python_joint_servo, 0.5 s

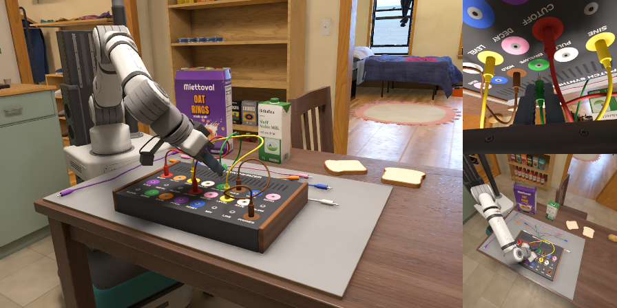R joints 14 50 62 42 77 -110, 748 -24 111, 9 66 -75, -99 14 0, 10. Torso joints 341. Base. Camera 1381 -498 392, -74 61 -30, 64 77 -3
arm.servo_j([0.249, 0.881, 1.087, 0.742, 1.344, -1.922])
arm.gripper.move(0.010)
torso.move(0.341)
base.move(0.000, 0.000, 0.000)

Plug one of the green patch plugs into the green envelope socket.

arm.servo_j([0.241, 0.882, 1.099, 0.744, 1.327, -1.927])
arm.gripper.move(0.000)
